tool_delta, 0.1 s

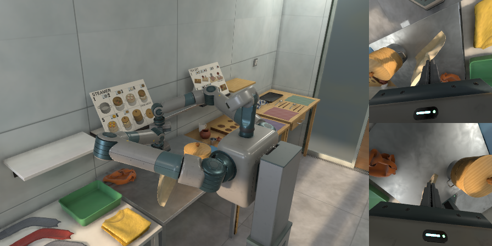R -123 881 1618, 11 99 4, 99 -12 3, 2. L -123 891 1398, 4 94 35, -76 26 -60, 2. Base. Camera 1126, 1 40 92, 100 -1 0

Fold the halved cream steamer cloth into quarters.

R504493481504500483499 L511470484493495507498 B500500500
